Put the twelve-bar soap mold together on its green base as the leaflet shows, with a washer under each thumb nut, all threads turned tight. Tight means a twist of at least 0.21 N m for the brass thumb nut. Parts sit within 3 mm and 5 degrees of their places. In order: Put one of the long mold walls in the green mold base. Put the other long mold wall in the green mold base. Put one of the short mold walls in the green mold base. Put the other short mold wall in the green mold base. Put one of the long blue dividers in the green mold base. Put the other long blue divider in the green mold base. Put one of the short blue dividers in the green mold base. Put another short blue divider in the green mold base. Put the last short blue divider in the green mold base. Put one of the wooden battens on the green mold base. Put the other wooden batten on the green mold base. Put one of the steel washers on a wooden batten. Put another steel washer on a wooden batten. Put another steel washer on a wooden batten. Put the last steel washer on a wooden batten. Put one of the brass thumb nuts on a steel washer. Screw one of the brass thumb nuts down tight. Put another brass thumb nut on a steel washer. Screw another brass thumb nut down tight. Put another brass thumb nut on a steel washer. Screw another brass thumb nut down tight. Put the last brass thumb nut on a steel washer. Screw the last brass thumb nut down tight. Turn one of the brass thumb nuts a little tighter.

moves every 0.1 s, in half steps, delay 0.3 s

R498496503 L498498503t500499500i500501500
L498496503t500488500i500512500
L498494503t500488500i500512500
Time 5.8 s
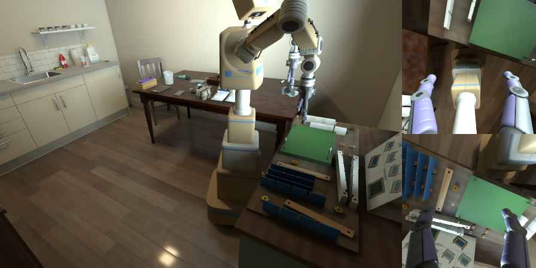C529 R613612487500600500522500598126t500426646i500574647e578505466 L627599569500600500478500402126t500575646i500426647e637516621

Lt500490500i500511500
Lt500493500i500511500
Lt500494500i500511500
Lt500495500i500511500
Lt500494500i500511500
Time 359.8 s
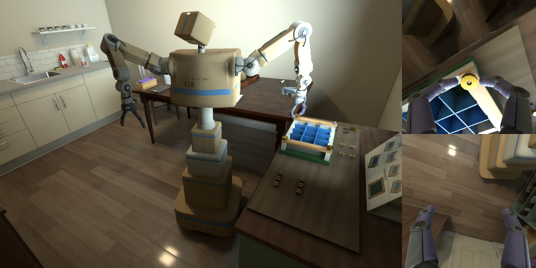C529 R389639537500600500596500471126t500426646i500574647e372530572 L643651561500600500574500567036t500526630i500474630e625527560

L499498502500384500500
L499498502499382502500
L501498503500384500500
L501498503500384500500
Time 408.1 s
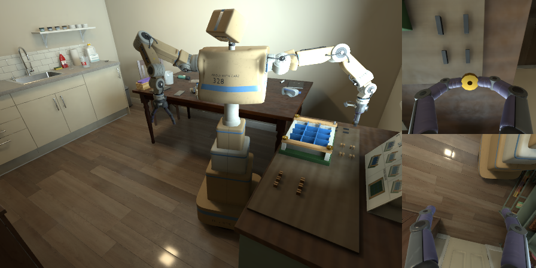C529 R433639544500600500596500471126t500426646i500574647e415530579 L727663546500600500553500585022t500521629i500483629e680557558

B528465500
B530462500
B527466500
B520476500
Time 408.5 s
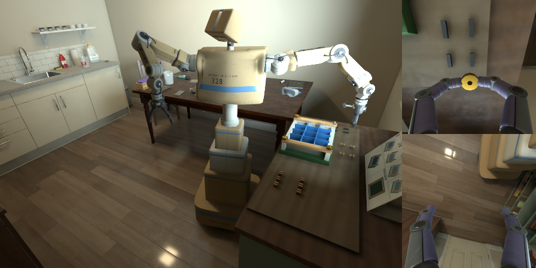C529 R426638541499600500596500471126t500426646i500574647e404530575 L719664543500600499553501585022t500521629i500483629e669556554

B510488500
hold
hold
hold
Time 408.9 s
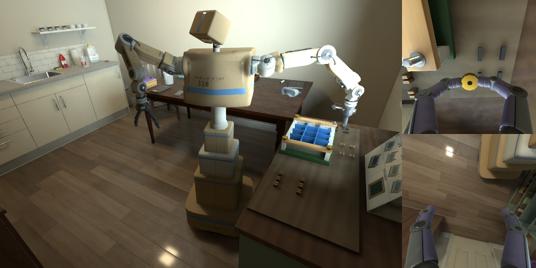C529 R409639534500600500596500471126t500426646i500574647e392530570 L703662536501600500553500585022t500521629i500483629e657557548

hold
hold
hold
hold
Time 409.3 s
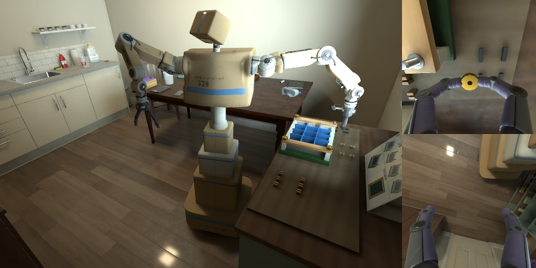C529 R410639535500600500596500471126t500426646i500574647e392530570 L704663537500600499553500585022t500521629i500483629e657557548

hold
hold
hold
L494464501500488500500
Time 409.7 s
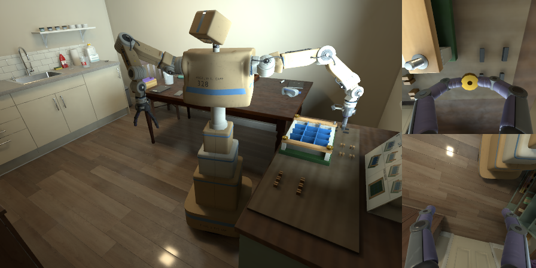C529 R410639535500600500596500471126t500426646i500574647e392530570 L704663537500600500553500585022t500521629i500483629e657557548

L490432500500472500500
L484416499500454500500
L478426497500438500500
L472450495499420502500
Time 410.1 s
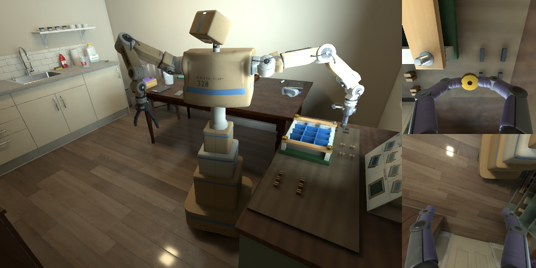C529 R410639535500600500596500471126t500426646i500574647e392530570 L703657537500600500545500589022t500521629i500483629e656551550

L469474496499406502500
L467480495499398502500
L467476495499398502500
L466470494500400500500
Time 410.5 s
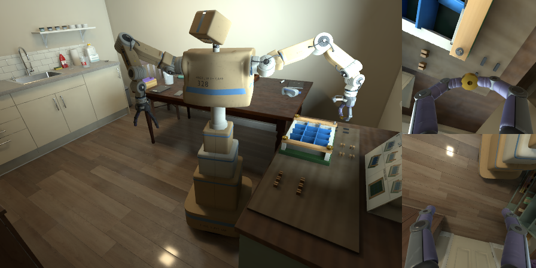C529 R410639535500600500596500471126t500426646i500574647e392530570 L698646535501600500491500600022t500521629i500483629e654543557

L466474494500400500500
L470504494499406502500
L473530496499416502500
L482532498501448503500
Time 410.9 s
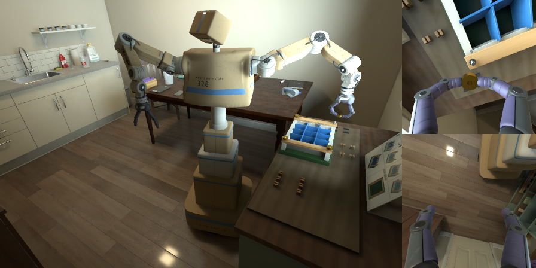C529 R410639535500600500596500471126t500426646i500574647e392530570 L691641534501600500427501568022t500521629i500483629e652542564

L493516500
hold
hold
hold
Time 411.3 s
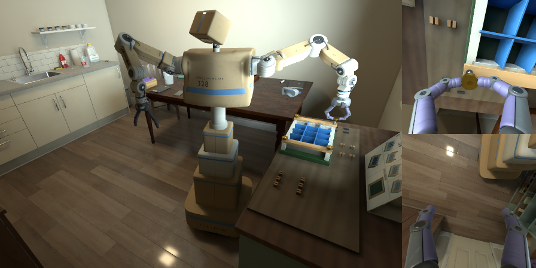C529 R410639535500600500596500471126t500426646i500574647e392530570 L687647533500600500406500534022t500521629i500483629e654548566

hold
hold
L497498501
hold
hold
